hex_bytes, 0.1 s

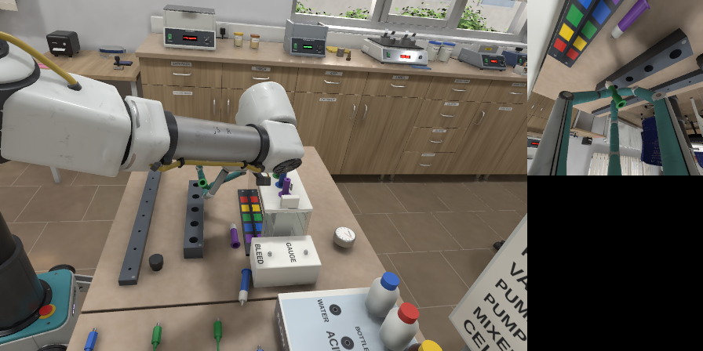R -91 433 585, -40 83 39, -86 -19 -47, 14, tips 0 -12 197, 12 5 198, -13 5 198. Base. Camera 526, 6 55 83, 100 -10 0

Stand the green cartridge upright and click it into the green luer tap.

80C8417E77A0824989FF3800800800800800800800800800800800800
